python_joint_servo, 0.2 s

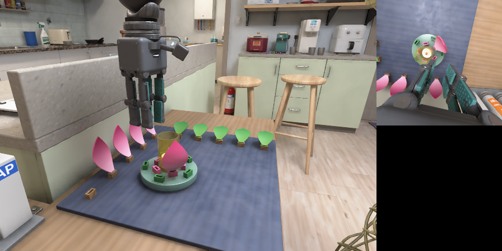R joints 132 1 37 85 -32 -59 66, 790 79 178, 0 1 -100, 36 93 1, 27. Torso joints 473. Base. Camera 652 509 331, 12 -92 -37, -99 -13 1
arm.servo_j([2.311, 0.022, 0.654, 1.483, -0.555, -1.023, 1.145])
arm.gripper.move(0.027)
torso.move(0.473)
base.move(0.000, 0.000, 0.000)

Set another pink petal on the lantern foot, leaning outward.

arm.servo_j([2.305, -0.037, 0.563, 1.410, -0.454, -1.002, 1.454])
torso.move(0.474)
